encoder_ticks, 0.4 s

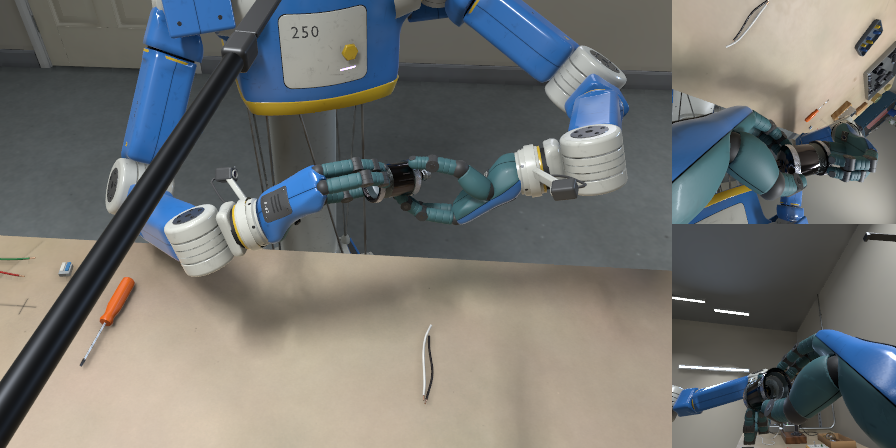R joints 26 28 -9 100 129 -52 -35, 533 -51 267, -15 97 -21, 50 25 83, 43, tips 15 17 124, 22 75 125, 4 75 125. L joints 54 44 -37 85 131 -81 109, 528 9 254, -39 -87 28, 9 27 96, 38, tips 16 -19 124, 21 -71 125, 4 -73 125. Torso joints 646. Base. Camera 1058 -234 742, -69 19 -70, 27 96 0
2339,2370,1951,3190,3514,1456,1647,43,15,17,124,22,75,125,4,75,125,2662,2548,1626,3020,3543,1126,3286,38,16,-19,124,21,-71,125,4,-73,125,646,0,0,2048

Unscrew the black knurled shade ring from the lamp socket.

2519,2236,2038,2893,3588,971,1038,28,16,32,122,21,64,124,4,71,124,2653,2487,1613,2916,3678,1032,3381,23,17,-48,116,20,-54,120,5,-61,122,646,0,0,2048
